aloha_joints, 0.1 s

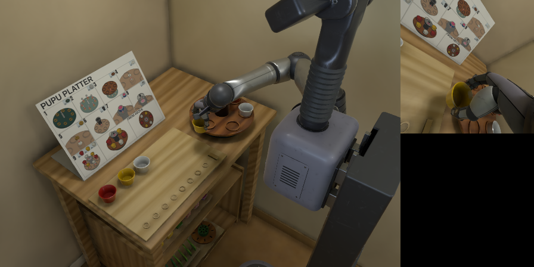R joints 72 57 96 128 41 93 -85, 454 -138 147, 0 0 -100, 91 -42 0, 48, tips 13 9 104, 20 70 105, 5 69 105, -9 36 47. Torso joints 810. Base. Camera -109 624 975, 44 -59 -68, -80 -60 0
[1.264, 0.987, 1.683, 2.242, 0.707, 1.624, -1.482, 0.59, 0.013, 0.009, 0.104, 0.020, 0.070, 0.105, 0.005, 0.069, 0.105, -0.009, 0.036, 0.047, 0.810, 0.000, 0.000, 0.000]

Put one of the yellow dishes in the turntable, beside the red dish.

[1.373, 1.026, 1.775, 2.196, 0.863, 1.726, -1.505, 0.41, 0.014, 0.020, 0.103, 0.019, 0.064, 0.105, 0.005, 0.062, 0.104, -0.009, 0.036, 0.047, 0.810, 0.000, 0.000, 0.000]
